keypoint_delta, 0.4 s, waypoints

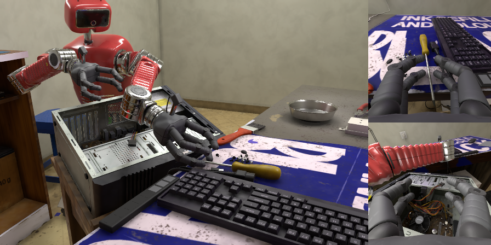R -241 237 1017, 76 31 -57, -63 13 -77, 70, tips 18 -43 146, 18 43 147, -18 43 147, -18 -43 147. L 45 324 704, 75 37 -55, -59 0 -80, 19, tips 18 17 147, 18 -17 147, -18 -16 147, -18 16 146. Camera 1104, -1 33 94, 100 2 0

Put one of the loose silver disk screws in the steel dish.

R500500500503499504497500497t500499501i500500500m500500500r500500500 L463390551491521506488520497t500499500i500500500m500500500r500500500
